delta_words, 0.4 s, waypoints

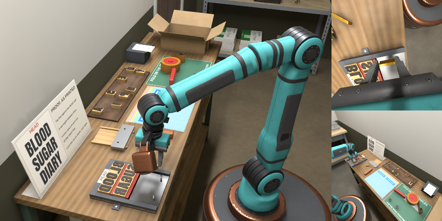R -26 873 944, 0 100 0, 96 0 -26, 44. Camera 942, 1 57 82, 100 -2 0

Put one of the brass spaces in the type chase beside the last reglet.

R left 1 down 5 away 2 close 11
